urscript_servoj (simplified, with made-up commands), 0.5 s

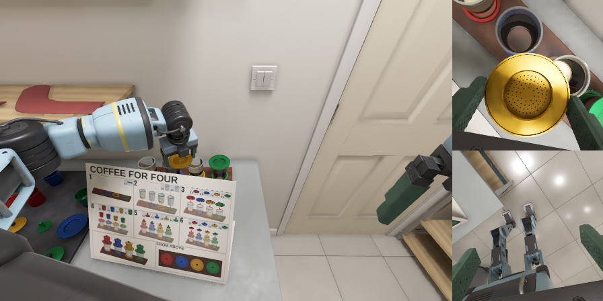R joints 129 50 -77 128 -58 104 -88, 300 -198 414, 0 0 -100, -14 -99 0, 110. L joints 98 44 -91 88 -112 85 92, 568 309 167, 20 21 -96, 72 -70 -1, 87. Torso joints 487. Base. Head 15 40. Camera 136 22 619, 74 20 -64, 26 -97 0
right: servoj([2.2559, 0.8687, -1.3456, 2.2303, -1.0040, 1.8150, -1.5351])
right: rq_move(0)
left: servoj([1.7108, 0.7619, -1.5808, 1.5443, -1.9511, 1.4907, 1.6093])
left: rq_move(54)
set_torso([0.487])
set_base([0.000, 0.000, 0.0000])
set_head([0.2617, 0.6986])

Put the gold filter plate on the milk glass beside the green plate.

right: servoj([2.2539, 0.8692, -1.3463, 2.2302, -1.0046, 1.8142, -1.5361])
left: servoj([1.6518, 0.6535, -1.5944, 1.4072, -1.9913, 1.4241, 1.6048])
left: rq_move(77)
set_base([0.000, 0.000, -0.0001])
set_head([0.2587, 0.6977])
